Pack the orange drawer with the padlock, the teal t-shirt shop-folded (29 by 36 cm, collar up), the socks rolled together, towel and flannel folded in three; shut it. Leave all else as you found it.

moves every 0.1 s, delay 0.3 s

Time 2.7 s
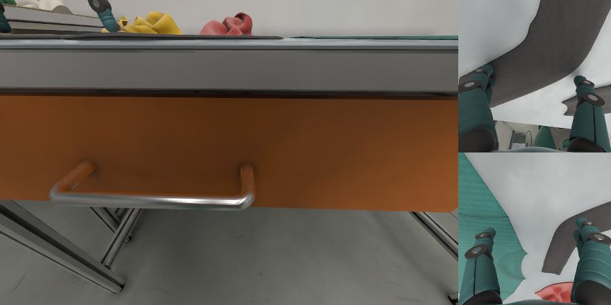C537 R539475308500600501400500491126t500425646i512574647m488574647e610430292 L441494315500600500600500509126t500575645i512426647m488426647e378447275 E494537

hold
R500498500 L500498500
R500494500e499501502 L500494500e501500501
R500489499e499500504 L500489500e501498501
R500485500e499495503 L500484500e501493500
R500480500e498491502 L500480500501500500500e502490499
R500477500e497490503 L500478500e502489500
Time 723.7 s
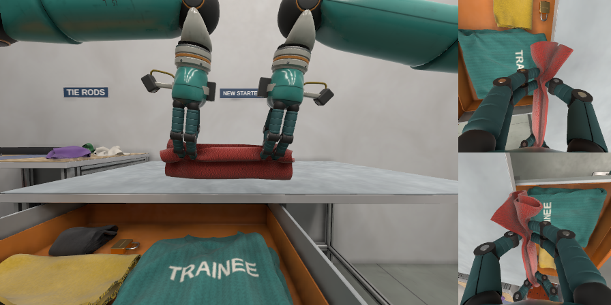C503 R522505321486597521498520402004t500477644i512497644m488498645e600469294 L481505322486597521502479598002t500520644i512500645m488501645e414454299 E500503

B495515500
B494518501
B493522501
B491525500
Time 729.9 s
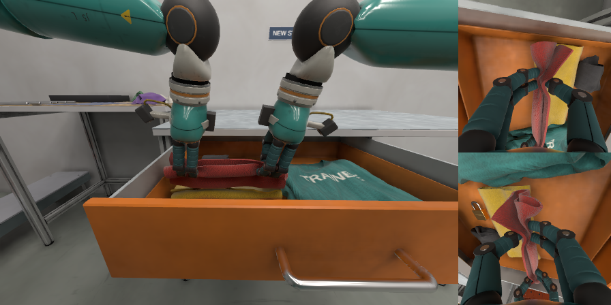C520 R521539318484595525497525403004t500477644i512497644m488498645e603485289 L480540319484596525503475597002t500520644i512500645m488501645e416469302 E500520

hold
R500500500
hold
hold
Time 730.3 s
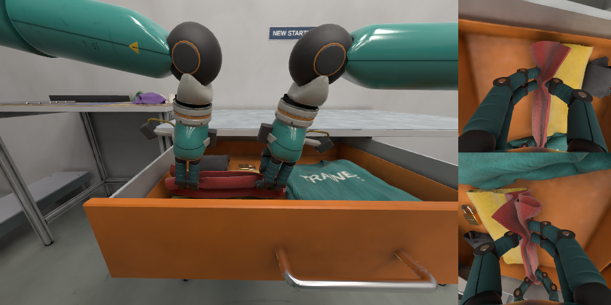C520 R521544318484595525497525403004t500477644i512497644m488498645e603487288 L480544319484595525504475597002t500520644i512500645m488501645e416471302 E500520

hold
R500502499 L500501499
R500504498499501500500 L500503498
R500506497 L500506496499500500500
R500508496 L500508495
R500508494498500501500 L500509494498499500500
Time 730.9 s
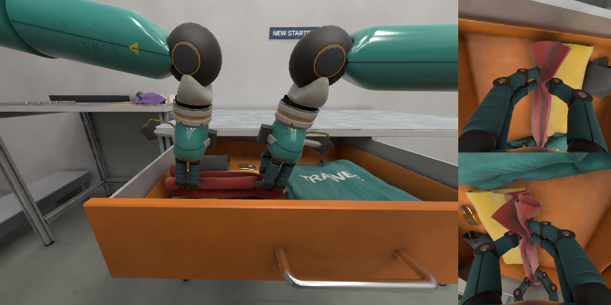C520 R521545317484596524496524403004t500477644i512497644m488498645e603488288 L480545318484595525504475597002t500520644i512500645m488501645e416472302 E500520

R500508493497500501500 L500508492497499500500
R501507492497500500500 L499507491496500500500
R500507491496500500500 L499507491496500500500
R500506490496500500500 L500506491496500500500
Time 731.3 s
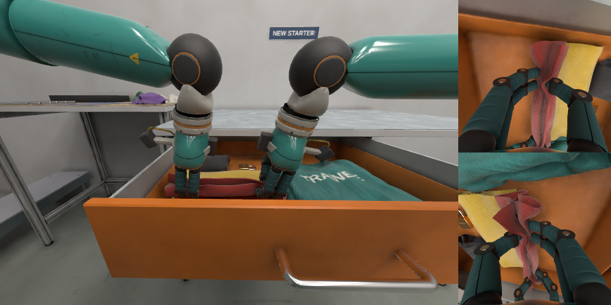C520 R521549315483596522496521402004t500477644i512497644m488498645e603490287 L480549315483596522503478598002t500519644i512500645m488501645e417474302 E500520

R500506490496500500500 L500506491496500500500
R500506491495499500500 L500506491495499500500
R500505492494499500500 L500506491495499500500
R500505492494500500500 L500505492495500500500
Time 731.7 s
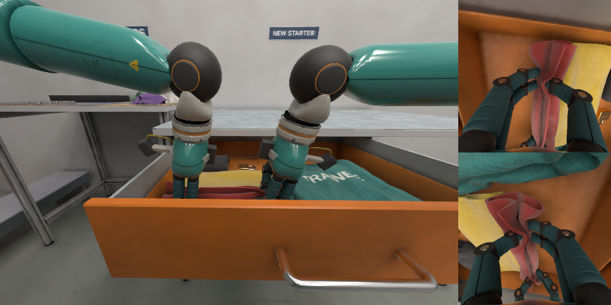C520 R521551311483597516496516401004t500477644i512498644m488498645e603491287 L480551311484597516503484599002t500519644i512500645m488501645e416476301 E500520

R501504492495500500500 L500504492495500500500
R501503494496499500500m500482489 L500503494496499500500
R500502496 L500502496497499500500
R500501498499500500500 L500501499498500500500
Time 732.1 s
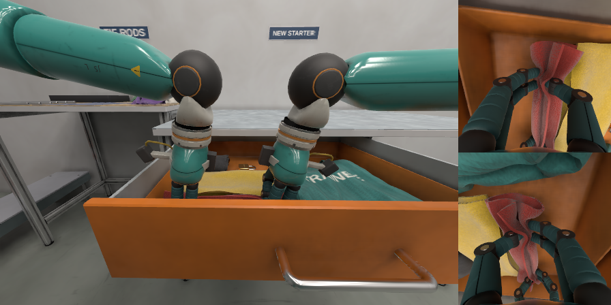C520 R521554307483598508497507400003t500477644i512498644m488498645e603492286 L480554307483598508502492600002t500519644i512500645m488501645e416478301 E500520

hold
hold
hold
R500500500498500500500t500523491i500487492m500485491 L500500499498500500500t500478490i500514491m500513492
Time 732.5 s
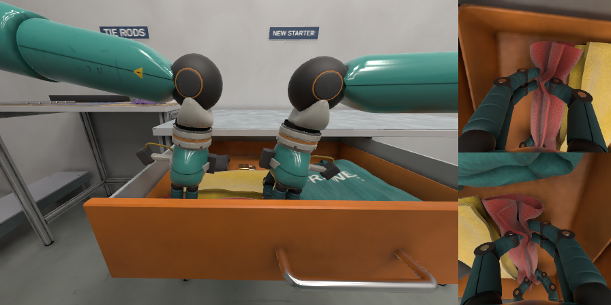C520 R521554305483598505498505400003t500478644i512498644m488498645e603493286 L480554306483598505502495600002t500519644i512500645m488500645e417478301 E500520

R500500499496500500500t500514496i500501498m500500497 L500500498497500500500t500487495i500500497m500500497
R500500498496500500500t500504500i500517501m500517500 L500500498496500500500t500499500i500485501m500484501
R500499498496500500500t500499501i500521502m500520501 L500500498496499500500t500504502i500480502m500480502
R500499498496499500500t500497502i500521502m500520501 L500500498496499500500t500506502i500481501m500481502
R500500498496499500500 L500500498496500500500i500488501
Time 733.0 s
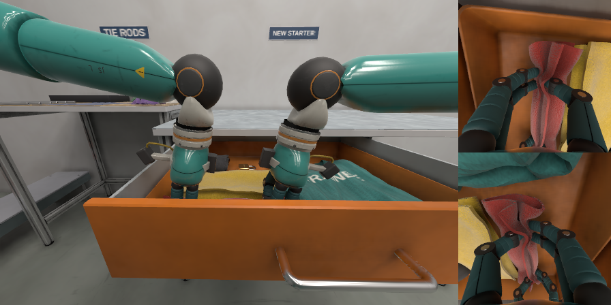C520 R521554305483599501498501400007t500480644i512504645m488504646e603492286 L480554305483599501502499600006t500517644i512495645m488495645e417479301 E500520

R500500499496500500500i500505500m500505500 L500499498496500500500t500502500i500496500m500496500
R500500499496500500500i500499500 L500499498496500500500e503496502
R500500498496499500500i500498500m500498500 L500500498495500500500i500501500m500502500e503497502
R500500498496499500500 L500500498495500500500i500501500e500502500
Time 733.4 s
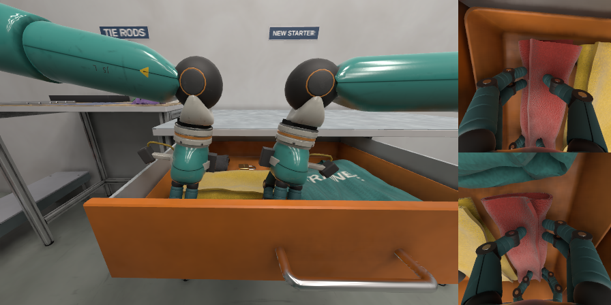C520 R521554304483598495499495400028t500477646i512523647m488523647e602492287 L480554305483598496501504600028t500523646i512478647m488477647e417479301 E500520

R500499498496500500500t500501499 L500499498496500500500m500501500e501502500
R500500498496500500500 L500500498497499500500
L500500499498499500500
L500500500499500500500
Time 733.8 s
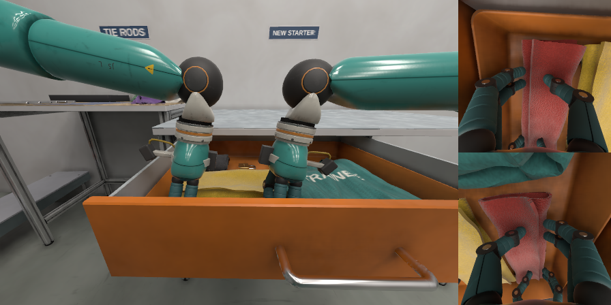C520 R521553303483598489499488401027t500477646i512521647m488521647e602492287 L480553303483598488501512599027t500523645i512478647m488479647e417478301 E500520

hold
hold
R500498498498500500500 L500499499498500500500
R500496497495499499500e496495504 L500497498496500500500
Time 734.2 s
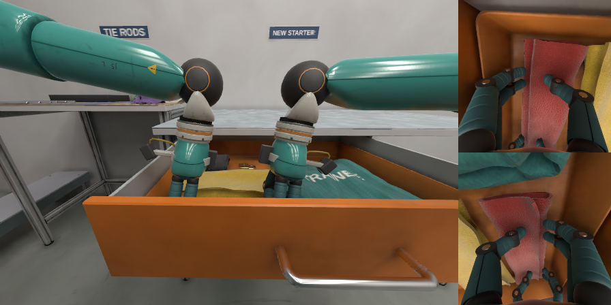C520 R521553303483598487499486401026t500478645i512521647m488521647e602492288 L480553303483598486500514599027t500523645i512478647m488479647e417478301 E500520

R499494497493499499500t500500501 L501494497493500500500
R499493497492499499500 L501492497492499499500
R500491498494499499500 L500491498494499499500
R500489500 L499490500
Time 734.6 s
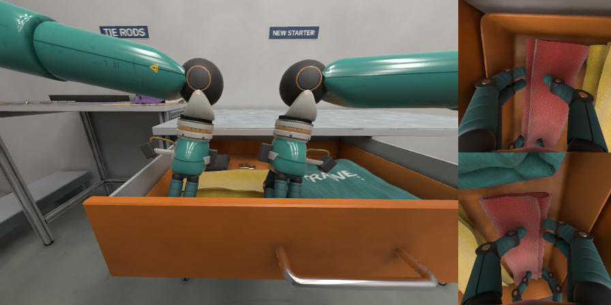C520 R521552301484596479500479402026t500478645i512521647m488521647e600491289 L480552302483596479500521598027t500523645i512478647m488479647e418478302 E500520

R500489500499500500500 L500489500499500500500
R500489500499500499500 L500488500
R500489501500500499500 L499488500500500499500
R500489501501500499500 L499489501501500499500
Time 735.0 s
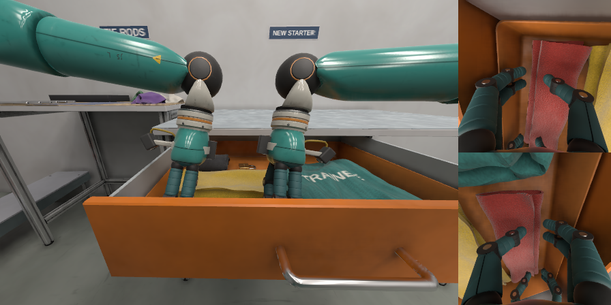C520 R521547301485595475501474403026t500478646i512521647m488521647e599489290 L480547302484595475499525597027t500523645i512478647m488479647e417477302 E500520

R501489500502500499500 L500489501502500499500
R500489500503500499500 L500489501503500499500
R500489501503500499500 L500489501503500499500
R500489502502500499500 L500489502502500499500
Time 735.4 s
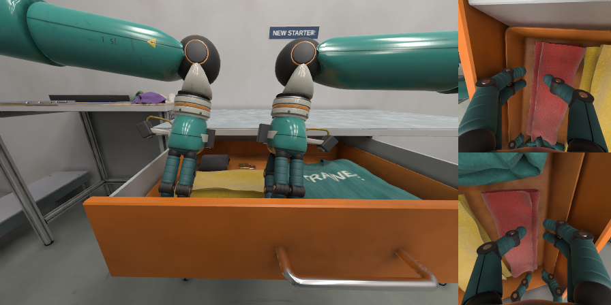C520 R521543301486596476500476403026t500478646i512521647m488521647e599487291 L480543302485596476500524597027t500523645i512478647m488479647e416474301 E500520

R500489503502500499500 L499489502502500499500
R500489503503500499500 L499490502503500499500
R500489503503500499500 L500489503503501499500
R500489504502500499500 L500489504502501499500
